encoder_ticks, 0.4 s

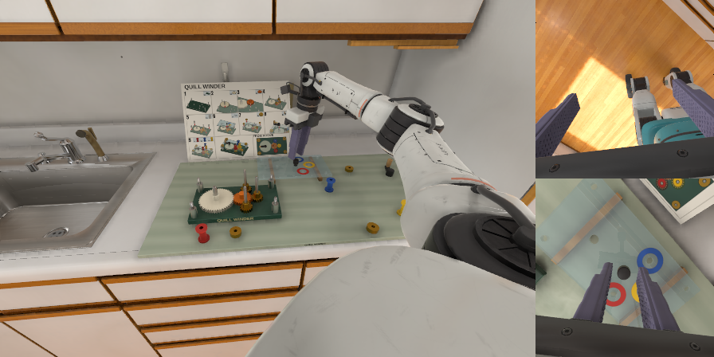R joints 87 73 -73 53 -97 92 -12, 469 -658 82, 15 -2 -99, -14 -99 0, 34. L joints 141 48 -105 118 131 -97 67, 319 192 244, 0 0 -100, 0 -100 0, 128. Torso joints 385. Base. Head -51 35. Camera 125 -69 446, 51 -64 -57, -78 -62 0
3039,2874,1218,2653,940,3100,1909,34,3657,2598,858,3387,3537,946,2815,128,385,0,0,2048,1463,2445

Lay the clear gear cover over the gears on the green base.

3020,2877,1217,2657,947,3082,1918,40,3657,2597,858,3386,3538,946,2815,128,385,0,0,2048,1464,2445
